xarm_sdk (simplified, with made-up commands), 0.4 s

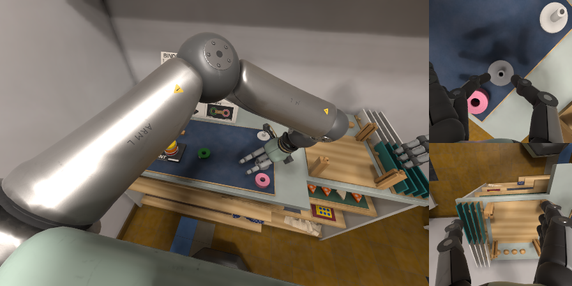R 472 -505 240, 0 0 -100, 0 100 0, 126, tips 0 -75 145, 23 74 147, 0 74 147, -23 74 147. L 530 -110 63, 27 21 -94, 62 -79 0, 34, tips 0 27 145, 23 -103 129, 0 -25 147, -23 -98 133. Base. Head 12 50. Camera 130 12 595, 63 13 -77, 20 -98 0
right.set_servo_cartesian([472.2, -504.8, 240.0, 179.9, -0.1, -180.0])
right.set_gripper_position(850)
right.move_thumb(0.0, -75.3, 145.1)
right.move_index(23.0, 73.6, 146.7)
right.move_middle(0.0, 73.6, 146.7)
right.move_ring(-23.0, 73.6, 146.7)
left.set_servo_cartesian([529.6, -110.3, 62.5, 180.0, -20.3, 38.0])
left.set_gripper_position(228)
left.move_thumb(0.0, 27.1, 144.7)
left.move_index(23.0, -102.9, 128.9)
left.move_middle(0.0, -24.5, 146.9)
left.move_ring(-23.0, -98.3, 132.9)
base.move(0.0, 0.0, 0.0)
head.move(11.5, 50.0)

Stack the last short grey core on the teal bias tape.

right.set_servo_cartesian([472.4, -504.7, 240.0, 179.9, 0.0, -180.0])
left.set_servo_cartesian([531.1, -110.6, 35.7, 179.9, -20.3, 38.0])
left.set_gripper_position(126)
left.move_thumb(0.0, 21.1, 144.7)
left.move_index(23.0, -102.8, 129.0)
left.move_middle(0.0, -15.2, 146.9)
left.move_ring(-23.0, -103.2, 128.8)
base.move(0.0, -0.1, 0.0)
head.move(11.4, 50.0)
